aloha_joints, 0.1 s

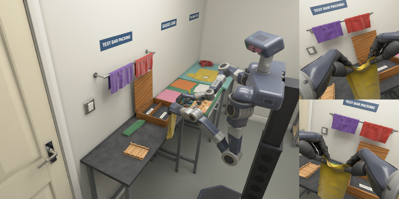R joints 41 81 -119 116 163 55 -52, 506 -24 1069, 46 47 -75, 85 2 53, 0, tips 16 39 126, 23 53 126, 5 53 126, -13 47 121, -27 49 109. L joints -44 0 34 119 15 -46 10, 504 68 1070, 49 -44 -75, -84 -2 -54, 0, tips 14 -39 126, 21 -52 126, 4 -51 126, -12 -47 121, -28 -49 110. Torso joints 677. Base. Camera 14 1210 1831, 45 -75 -48, -86 -52 1
[-0.773, -0.007, 0.602, 2.078, 0.261, -0.802, 0.176, 0.00, 0.014, -0.039, 0.126, 0.021, -0.052, 0.126, 0.004, -0.051, 0.126, -0.012, -0.047, 0.121, -0.028, -0.049, 0.110, 0.716, 1.412, -2.073, 2.027, 2.852, 0.957, -0.908, 0.00, 0.016, 0.039, 0.126, 0.023, 0.053, 0.126, 0.005, 0.053, 0.126, -0.013, 0.047, 0.121, -0.027, 0.049, 0.109, 0.677, 0.000, 0.000, 0.000]

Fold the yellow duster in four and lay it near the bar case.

[-0.774, -0.012, 0.600, 2.073, 0.261, -0.793, 0.178, 0.00, 0.018, -0.064, 0.116, 0.020, -0.038, 0.121, 0.005, -0.044, 0.122, -0.012, -0.047, 0.121, -0.028, -0.049, 0.110, 0.717, 1.405, -2.077, 2.023, 2.843, 0.956, -0.906, 0.00, 0.018, 0.065, 0.116, 0.020, 0.037, 0.121, 0.005, 0.046, 0.123, -0.013, 0.047, 0.121, -0.027, 0.049, 0.109, 0.677, 0.000, 0.000, 0.000]
